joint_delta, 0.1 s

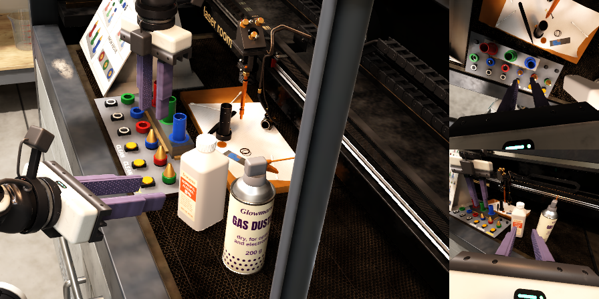R joints 87 66 -104 136 15 -27 -110, 472 -70 141, 64 67 -37, 72 -69 0, 41. L joints 104 47 -97 104 -80 91 -73, 452 218 110, 0 0 -100, 78 -63 0, 33. Torso joints 284. Base. Camera 559 -793 726, 2 82 -57, 100 3 8

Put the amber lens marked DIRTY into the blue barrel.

R498500500500497501501500 L480418496483494469421500 T501
